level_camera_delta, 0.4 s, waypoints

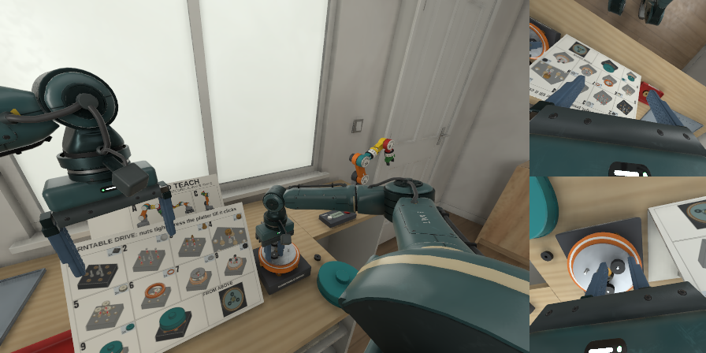R 31 484 473, 0 100 0, -87 0 -49, 36. L -210 218 234, 0 100 0, -74 0 -68, 110. Base. Camera 574, 0 40 91, 100 0 0

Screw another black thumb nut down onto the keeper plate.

R500500500500449500484 L500500500 B500500500
